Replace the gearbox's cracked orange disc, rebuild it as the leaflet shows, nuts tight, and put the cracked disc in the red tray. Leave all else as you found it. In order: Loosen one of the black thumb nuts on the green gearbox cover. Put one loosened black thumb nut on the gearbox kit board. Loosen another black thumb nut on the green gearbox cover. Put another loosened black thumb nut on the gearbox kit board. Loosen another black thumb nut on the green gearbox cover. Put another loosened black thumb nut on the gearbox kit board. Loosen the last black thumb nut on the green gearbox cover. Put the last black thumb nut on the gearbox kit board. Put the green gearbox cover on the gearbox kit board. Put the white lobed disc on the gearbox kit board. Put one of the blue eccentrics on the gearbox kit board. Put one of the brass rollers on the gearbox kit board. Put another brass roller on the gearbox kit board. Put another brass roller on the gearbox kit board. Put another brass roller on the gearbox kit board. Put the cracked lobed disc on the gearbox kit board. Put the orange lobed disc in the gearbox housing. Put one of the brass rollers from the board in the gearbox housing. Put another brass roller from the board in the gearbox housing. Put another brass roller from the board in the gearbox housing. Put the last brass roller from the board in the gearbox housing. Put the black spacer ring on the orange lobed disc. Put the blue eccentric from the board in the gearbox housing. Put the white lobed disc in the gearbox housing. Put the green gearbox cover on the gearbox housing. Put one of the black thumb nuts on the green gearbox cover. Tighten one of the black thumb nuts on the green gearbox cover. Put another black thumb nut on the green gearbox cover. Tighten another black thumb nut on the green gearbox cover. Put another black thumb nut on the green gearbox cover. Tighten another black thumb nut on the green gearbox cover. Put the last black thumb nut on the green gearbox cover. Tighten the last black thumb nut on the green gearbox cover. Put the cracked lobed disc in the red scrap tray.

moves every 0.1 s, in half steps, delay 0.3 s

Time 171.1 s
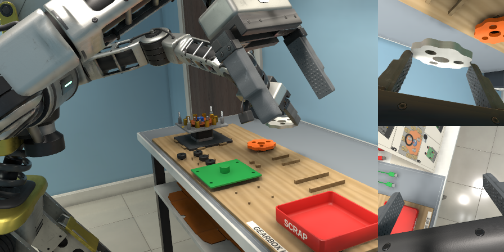C516 R531528347541583462432500427110e449516346 L557576479553570547434501575076e481523507

L500546500
L500530500
hold
L498506502
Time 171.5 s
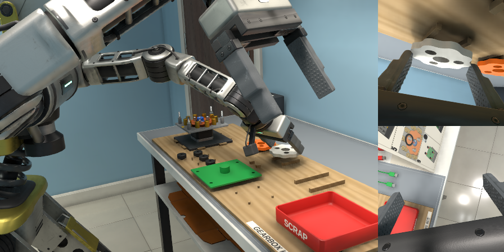C516 R531528347541583462432500426110e449516346 L557589479554570547434501575076e481531505

hold
hold
L498496502
L494488504
L480486509
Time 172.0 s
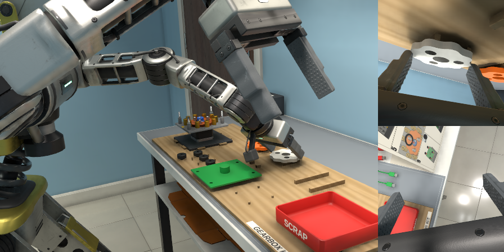C516 R531528347541583462432500427110e449516346 L557589479555570546434502575076e481532505

L463492512
L453498518
L451500520e502470540
L457504518e501476530
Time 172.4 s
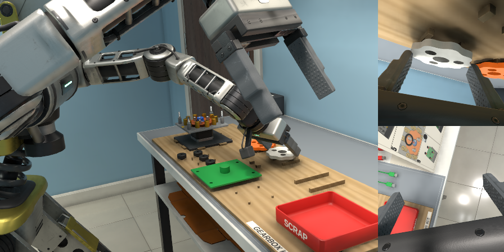C516 R531528347541583462432500427110e449516346 L553588480554570546434501575076e482529510

L467508513502498500500e501494518
L484512507e500500508
L496512502e500506502
L502506498e500506498
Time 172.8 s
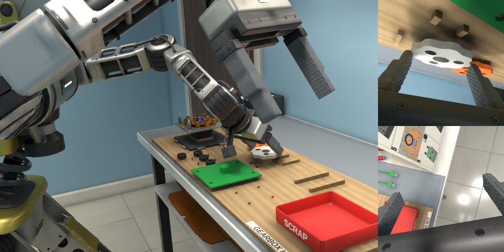C516 R531527347541583462432500426110e449516346 L544588484554570547434501575076e482524517

L504502498
L506500498
L506500498
L506500498
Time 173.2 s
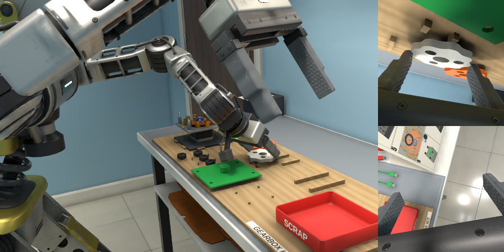C516 R531528347541583462432500427110e449516346 L544590484554570547434501575076e482525517

L506500498
hold
hold
hold
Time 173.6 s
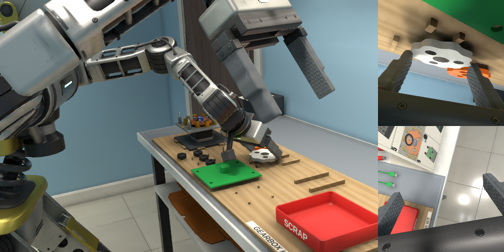C516 R531528347541583462432500427110e449516346 L545590483554570547434501575076e482526516

L518498495
L539496488
L551496480
L555498476500502498500
L545502482
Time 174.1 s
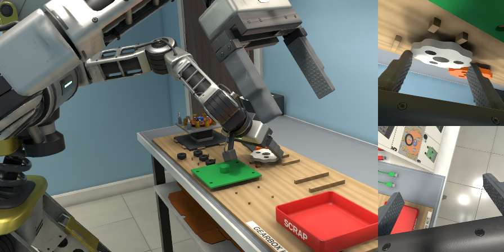C516 R531527347541583462432500426110e449516346 L549590482554570547434500575076e482528513

L529506489
L514504495
hold
hold
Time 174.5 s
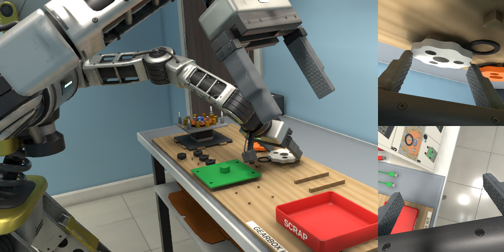C516 R531528347541583462432500427110e449516346 L558590479554570547434501575076e480533504

hold
L500502500500500500514
L500502500500500500510
L500500500
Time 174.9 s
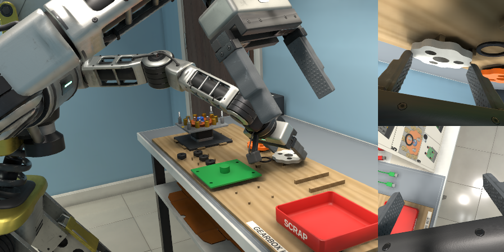C516 R531527347541583462432500426110e449516346 L559590478555569547434501575077e480534503

hold
L500488500
L500468500
L500440500
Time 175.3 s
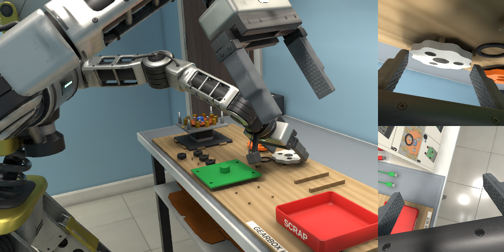C516 R531528347541583462432500427110e449516346 L558590478555569547434501575086e480534503

L500414500
L492402510498492502500e496438510
L475402525494480506500
L456426542487464511500
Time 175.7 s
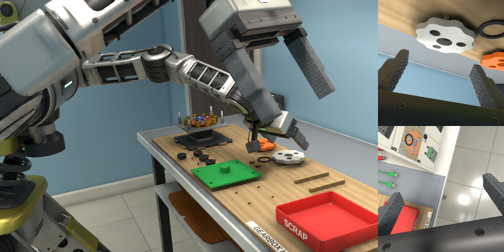C516 R531528347541583462432500427110e449516346 L559579478555569547434501575086e480527505

L439466559481450515500
L427494571477440515500
L423504575473434515500
L423506573471434511500e500492588
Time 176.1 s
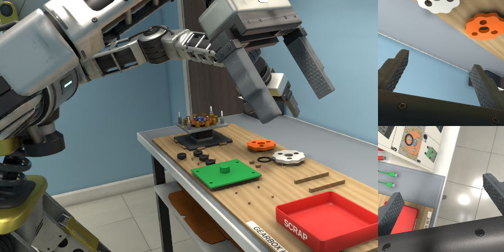C516 R531528347541583463432500427110e449516346 L550563486538577552418502557086e480517511

L423506571472434509500e492486596
L425504569470434505500e480470601
L425506569470434501500e467468609
L427506567470434499500e459484616
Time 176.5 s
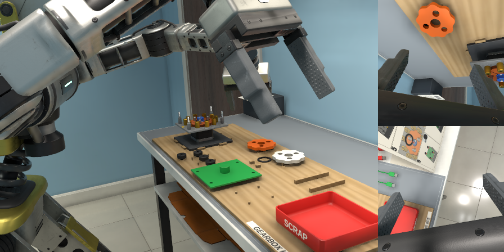C516 R531528347541583463432500426110e449516346 L532564504505590543400502508086e480514529

L429506567470434495500e451500620
L433504567470434491500e439510621
L433504567472434489500e425512617
L439504561477438487500
